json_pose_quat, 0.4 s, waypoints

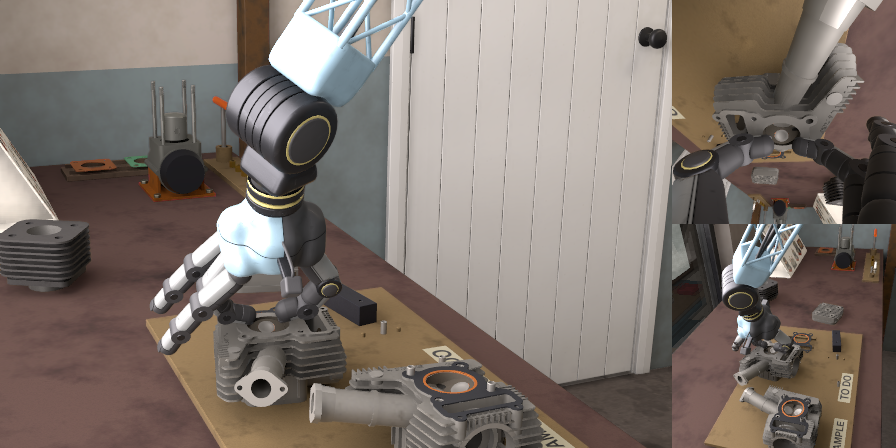R 748 112 96, 12 -40 -91, 96 28 0, 21, tips 0 -24 158, 30 111 168, 0 20 160, -30 114 166. Camera 621 1205 540, 4 -96 -29, -100 -4 1
{"arm": {"position": [0.748, 0.112, 0.096], "rotation": [0.171, 0.587, 0.781, -0.130], "gripper": 0.021, "thumb": [0.000, -0.024, 0.158], "index": [0.030, 0.111, 0.168], "middle": [0.000, 0.020, 0.160], "ring": [-0.030, 0.114, 0.166]}}

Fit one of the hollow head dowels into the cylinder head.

{"arm": {"position": [0.727, 0.097, 0.119], "rotation": [0.178, 0.636, 0.744, -0.104], "gripper": 0.031, "thumb": [0.000, -0.028, 0.158], "index": [0.030, 0.124, 0.158], "middle": [0.000, 0.026, 0.160], "ring": [-0.030, 0.124, 0.157]}}
